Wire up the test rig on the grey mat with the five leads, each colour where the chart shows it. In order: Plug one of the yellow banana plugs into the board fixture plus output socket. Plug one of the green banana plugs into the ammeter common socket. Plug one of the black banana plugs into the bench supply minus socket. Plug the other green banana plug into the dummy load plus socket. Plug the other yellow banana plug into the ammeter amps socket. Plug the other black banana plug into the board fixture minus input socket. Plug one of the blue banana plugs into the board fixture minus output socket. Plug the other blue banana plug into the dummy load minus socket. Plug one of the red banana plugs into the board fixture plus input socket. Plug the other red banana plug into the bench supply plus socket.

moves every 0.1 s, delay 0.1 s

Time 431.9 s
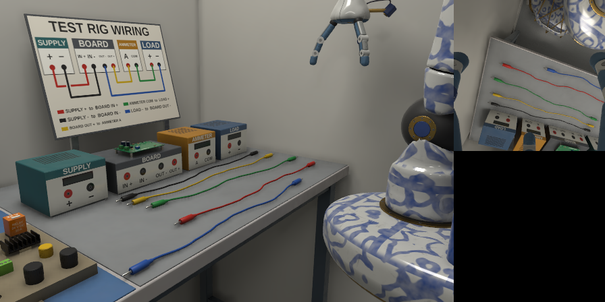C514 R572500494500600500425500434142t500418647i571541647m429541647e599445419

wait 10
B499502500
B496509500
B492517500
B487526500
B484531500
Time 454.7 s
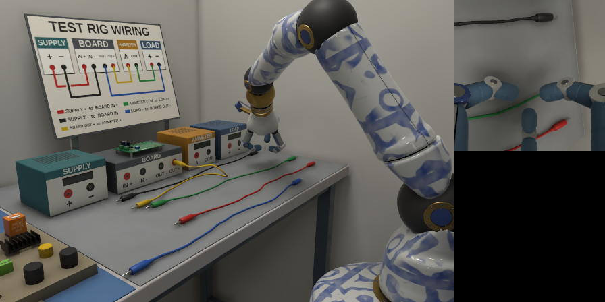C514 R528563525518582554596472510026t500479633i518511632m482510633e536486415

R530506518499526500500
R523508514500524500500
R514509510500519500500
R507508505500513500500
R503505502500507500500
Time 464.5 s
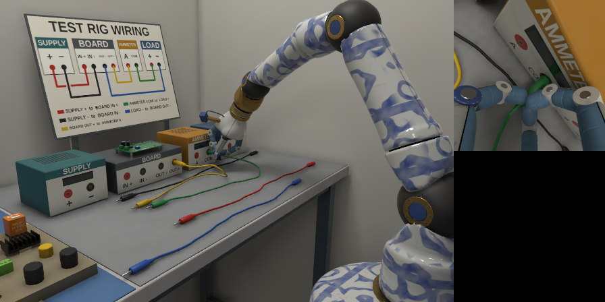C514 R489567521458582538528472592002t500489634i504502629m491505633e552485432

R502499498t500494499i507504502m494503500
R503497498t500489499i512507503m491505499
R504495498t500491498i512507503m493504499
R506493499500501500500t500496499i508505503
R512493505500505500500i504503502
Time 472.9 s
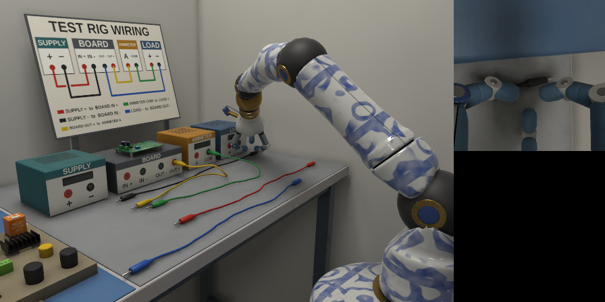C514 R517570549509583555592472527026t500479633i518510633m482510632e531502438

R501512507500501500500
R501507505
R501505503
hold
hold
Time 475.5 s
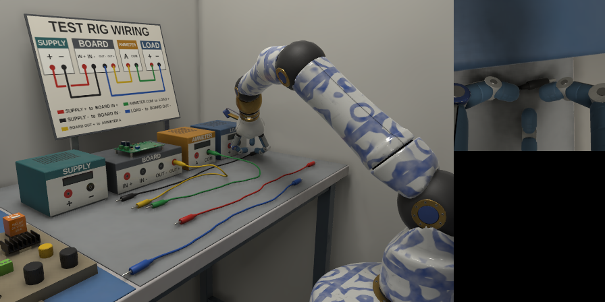C514 R517572550509583555592472526026t500479633i518510633m482510632e531503439

R501508504
R501505503
hold
hold
R500502501500500499500t500505500i496498500m504498500
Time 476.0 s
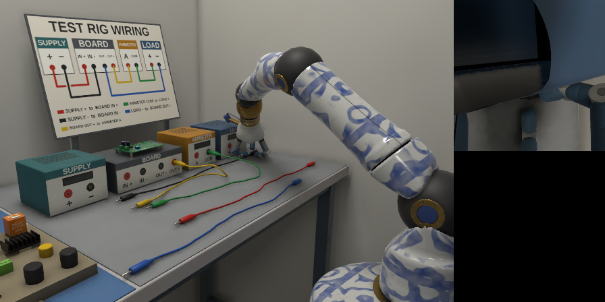C514 R517575553509583555592472527026t500479632i518510633m482510632e531506441

R500502502
Rt500505500i496498500
Rt500504500i496497500m504498500
Rt500504500i496497500m504498500
Rt500504500i496497500m504498500
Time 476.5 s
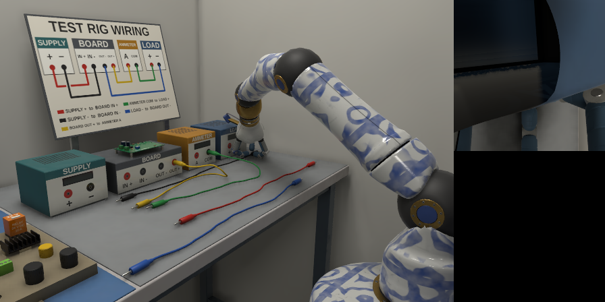C514 R517575553509583555592472527015t500485632i513507633m487508632e531506442

Rt500504500i495498500m504497500
Rt500504500i499500500m500499500
R501501500t500501499i497499498m502498498
Rt500504497i493497496m506496496
Rm507496496
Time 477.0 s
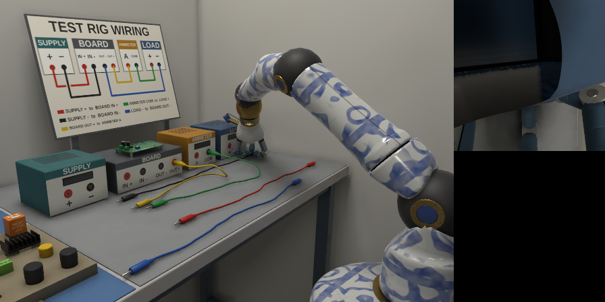C514 R517575553510583555592472526010t500488633i511506633m488507633e531506442

R500503500
hold
Rt500504498i495498498m508495495
Ri494498498m509495494
Rt500504497i493498497
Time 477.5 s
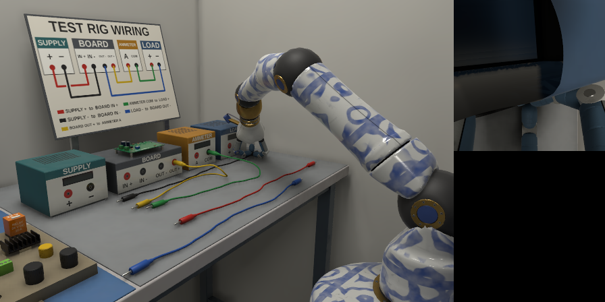C514 R518575553510583555592472526007t500489632i509503630m488507634e530506442

Rt500505497m510494493
R500503501t500505496i493498497m510494492
Rt500506496m509494493
Ri493497497
Rt500507495i493497496m510493492
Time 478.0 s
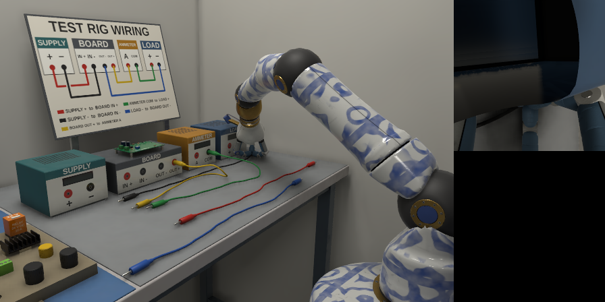C514 R518576553510583555592472526002t500490632i506502629m491506632e530506442

R502499499
R505495496
R512487489500499500500t500506496i494497497m508494493
R520480480500497500500t500505497i495498498m507495495
R526478467500495500500
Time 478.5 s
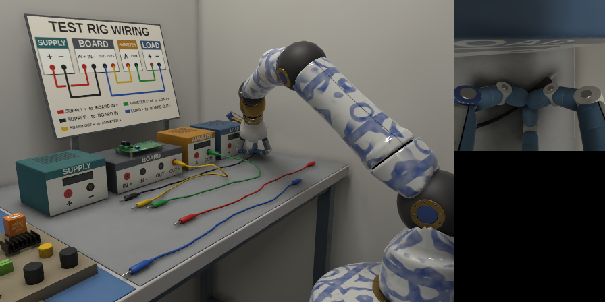C514 R521573550509583555592472527002t500490632i506502629m492506632e532503439

R529482454500493500500t500506496i494497497m508494493
R530489445500491500500t500507496i493497496m509493493
R530495441500490500500t500508495i492496495m510493491
R526499439500490499500
R521500436500491499500m511493491
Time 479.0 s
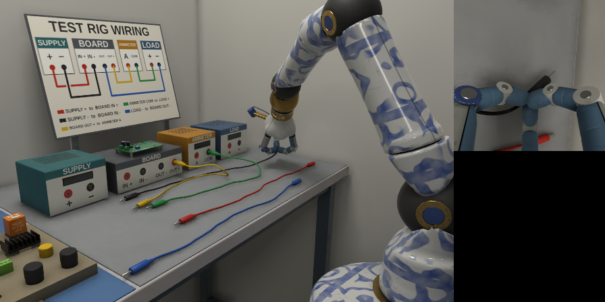C514 R535567524500582557587472541001t500490632i505503630m492506633e547482419

R510500437500491499500
R497500438499491500500
R484502442498491500500e561491484
R472502445499491500500e552497494
R464498446501491500500
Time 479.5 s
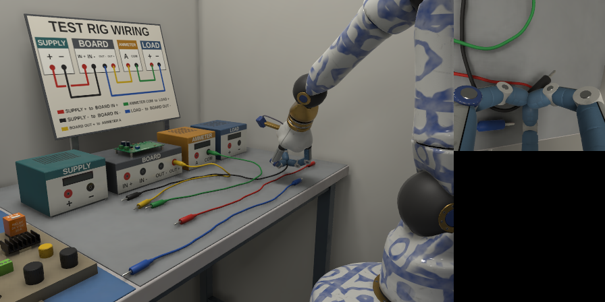C514 R534568492490582556578472555001t500490632i505503630m492506633e574472401

R459499447500491500500
R458499447500490500500
R458500447500490500500
R458500447500490500500
R458500448499490500500
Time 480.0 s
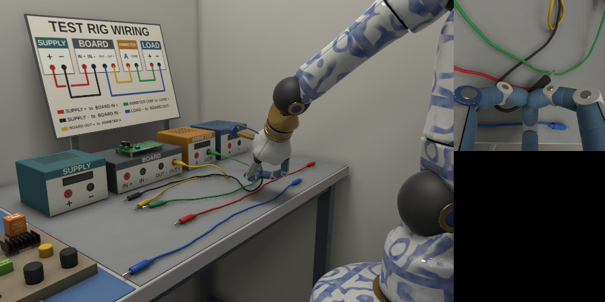C514 R513567465481581555568470567001t500490632i505503630m492506633e584472398

R457499447499490500500
R457499447500490501500
R456500448500490501500
R454500452500490501500
R449500459500490501500
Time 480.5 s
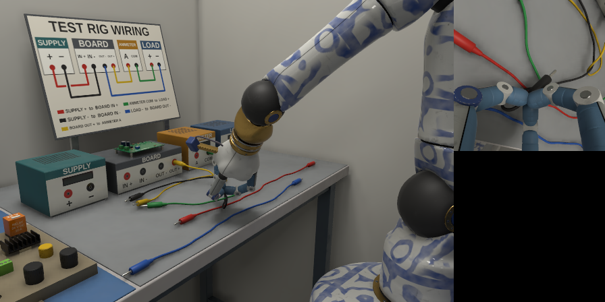C514 R490567438471581552555470578001t500490632i505503630m492506633e576471395

R443498472499490501500t500508494i491495494
R437497488499489501500
R435496504500489501500e453511491
R435496514500490501500
R438495517500490501500
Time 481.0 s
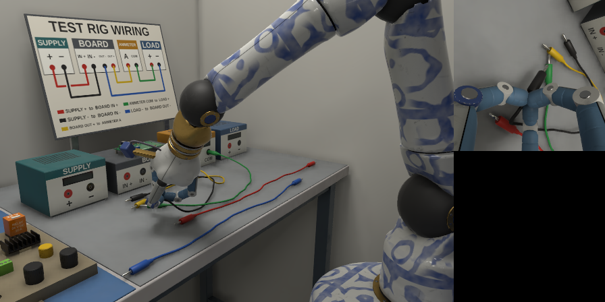C514 R459566430462581545540470587000t500491632i505503630m493506633e555474391

R443496519501490502500
R452498517501489502500
R464501514500490502500
R477502511500493502500
R487503507500496502500
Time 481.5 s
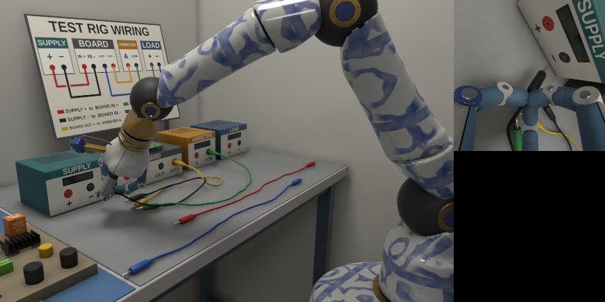C514 R434565437454580538525470592000t500491632i505503630m493506633e536482395

R495502503500498501500t500506496i494497496m508494494
Rm507495494
hold
hold
hold
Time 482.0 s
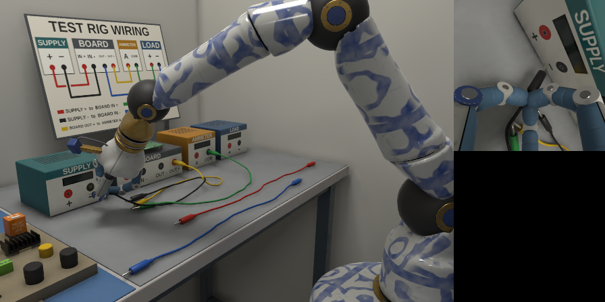C514 R432566438453580537523470593000t500491632i505503631m493506633e534484397

hold
hold
hold
hold
hold
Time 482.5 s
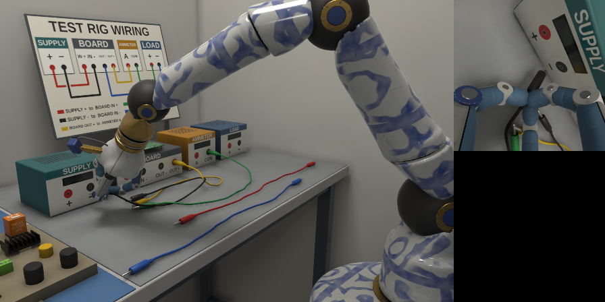C514 R432566438453580537523470593000t500491632i505503631m493506633e534484397

hold
hold
hold
hold
hold
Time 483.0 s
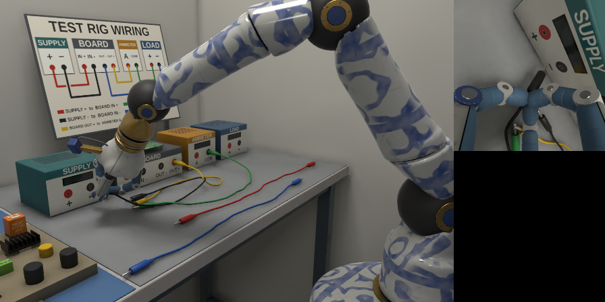C514 R432566438453580537523470593000t500491632i505503631m493506633e534484397

R500499500502501502500
R500499500505503506500
R501500500509506510500
R501500500510508512500m508494494
R501499499509508511500t500507496i492496495m509494493
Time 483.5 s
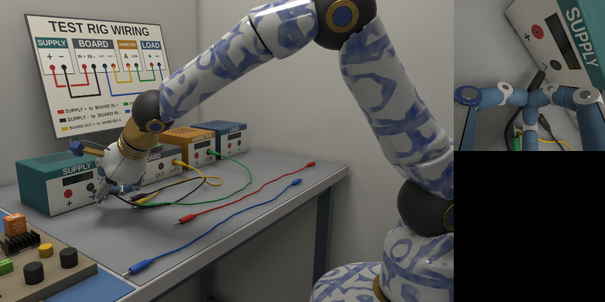C514 R432566439448571547532465588000t500491632i505503631m493506633e534484391

R500498499507506508500t500508495i491496494m510493492
R500498499504503504500i491495493m511493491
Ri492496494m509493492
Rt500506496i494497496m508494494
hold
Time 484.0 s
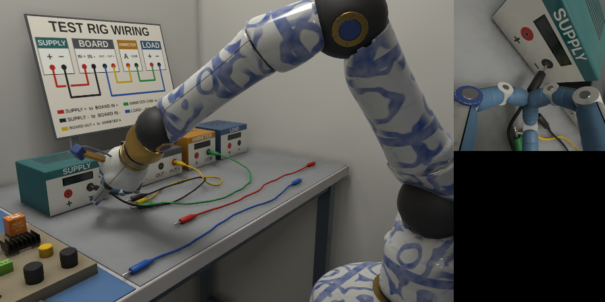C514 R432565439445562556541462583000t500491633i505503631m493506633e532487377

hold
hold
hold
hold
hold
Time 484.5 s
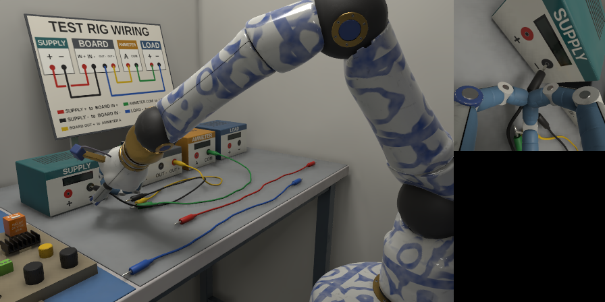C514 R432565439445562556541462583000t500491633i505503631m493506633e532487376

hold
hold
hold
hold
hold
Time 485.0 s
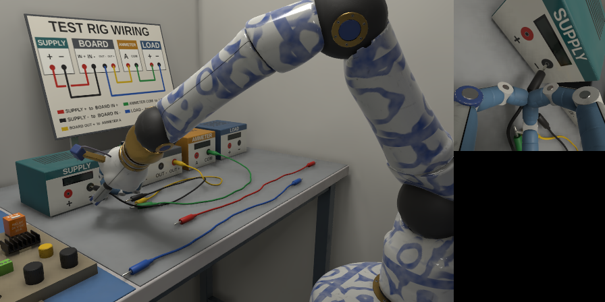C514 R432565439445562556541462583000t500491633i505503631m493506633e532487376

hold
hold
hold
R499499501
R498499502
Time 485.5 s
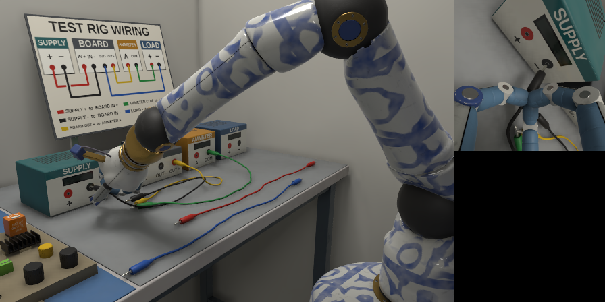C514 R432565439445562556541462583000t500491633i505503631m493506633e532487376

R498501503
R498503504
R499503504
R499503504
R499503504
